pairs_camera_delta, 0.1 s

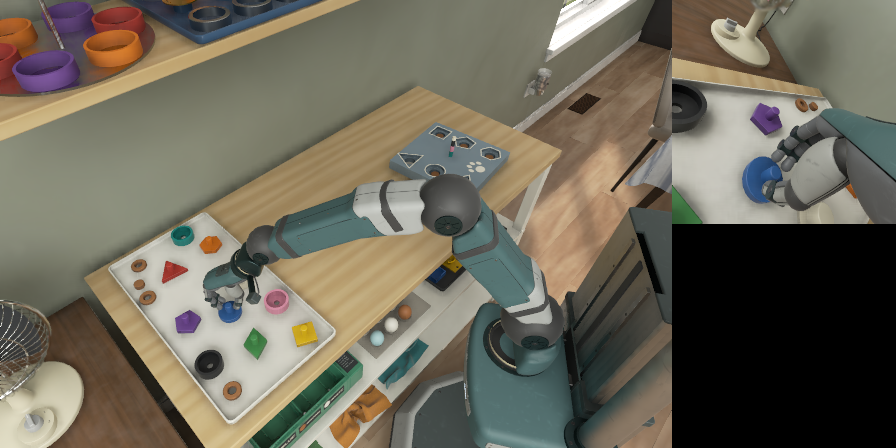R -246 180 1018, 2 69 72, -98 -12 14, 22, tips 15 28 124, 23 66 126, 6 65 125. Base. Camera 898, -2 -69 -72

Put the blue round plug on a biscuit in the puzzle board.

position x=+0 y=+5 z=+5 rotation rx=+0.1 ry=+0.1 rz=+0.1 grip=-7 thumb thumb_x=+1 thumb_y=+6 thumb_z=-1 index index_x=+0 index_y=-4 index_z=-1 middle middle_x=+0 middle_y=-4 middle_z=-1 | base forward=+0 left=+0 turn_left=+0.0
